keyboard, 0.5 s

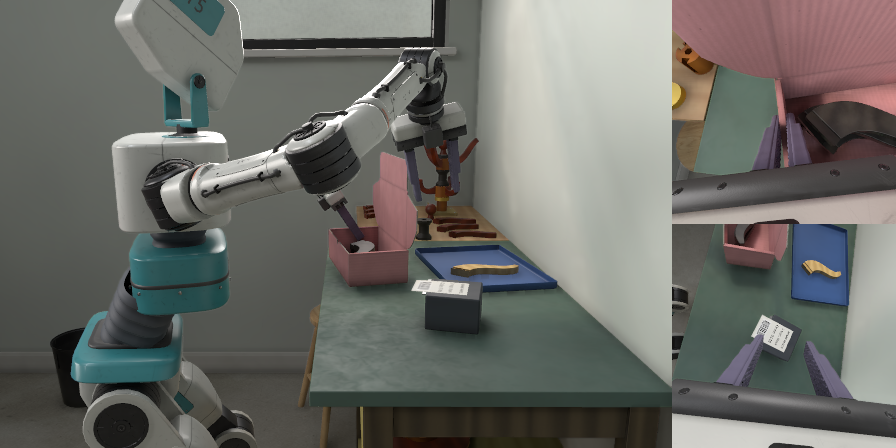R 196 184 1130, 20 88 43, 97 -23 2, 64. L 63 414 1701, 53 84 11, 19 0 -98, 9. Base. Camera 1270, 0 22 98, 100 1 0

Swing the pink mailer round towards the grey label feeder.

R> d13 f30 w104 k16 q8 L> d14 r1 s94 q4 x2
